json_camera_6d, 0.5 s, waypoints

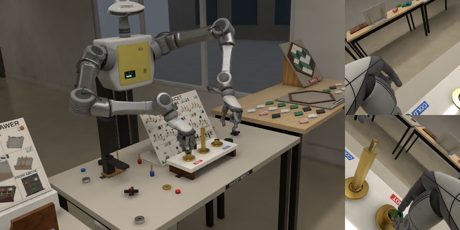R 64 150 1531, 6 95 30, 81 13 -57, 6, tips 16 34 134, 17 64 135, 7 48 70, -11 46 62. L 262 55 1633, -15 97 18, -50 -23 83, 38, tips 13 -14 127, 16 -88 128, 7 -47 80, -11 -43 71. Base. Camera 717, -6 -95 -30
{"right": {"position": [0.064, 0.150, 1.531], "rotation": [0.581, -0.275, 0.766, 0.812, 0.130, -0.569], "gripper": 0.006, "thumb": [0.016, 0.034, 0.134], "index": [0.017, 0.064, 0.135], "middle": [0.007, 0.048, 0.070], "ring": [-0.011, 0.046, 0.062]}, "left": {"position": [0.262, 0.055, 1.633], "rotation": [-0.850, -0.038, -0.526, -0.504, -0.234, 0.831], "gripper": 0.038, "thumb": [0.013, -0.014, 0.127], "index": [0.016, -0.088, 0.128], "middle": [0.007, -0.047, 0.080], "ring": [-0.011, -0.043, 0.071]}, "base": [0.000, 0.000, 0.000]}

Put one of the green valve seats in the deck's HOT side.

{"right": {"position": [0.066, 0.151, 1.532], "rotation": [0.573, -0.279, 0.771, 0.818, 0.134, -0.559], "gripper": 0.000, "thumb": [0.015, 0.041, 0.133], "index": [0.018, 0.058, 0.133], "middle": [0.007, 0.048, 0.070], "ring": [-0.011, 0.046, 0.062]}, "left": {"position": [0.262, 0.056, 1.632], "rotation": [-0.850, -0.037, -0.526, -0.504, -0.234, 0.831], "gripper": 0.037, "thumb": [0.013, -0.014, 0.126], "index": [0.016, -0.087, 0.128], "middle": [0.007, -0.047, 0.080], "ring": [-0.011, -0.043, 0.070]}, "base": [0.001, 0.000, 0.000]}
